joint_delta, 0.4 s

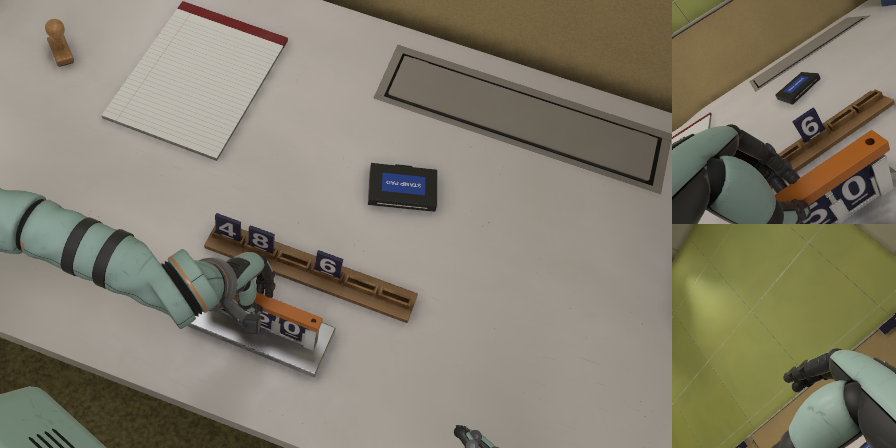R joints 21 43 11 132 -80 39 -145, 427 -158 353, -14 98 16, 95 9 28, 81, tips 13 -10 103, 18 89 104, 3 90 105. L joints 68 66 -59 123 66 -93 131, 542 183 96, 12 -25 -96, -92 -39 -2, 14, tips 13 -27 104, 18 -52 105, 4 -54 105. Torso joints 163. Camera 141 -196 1168, 44 31 -84, 67 -74 8

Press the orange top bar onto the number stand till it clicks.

L494497497497490503499487t501489497i499509497m500503499
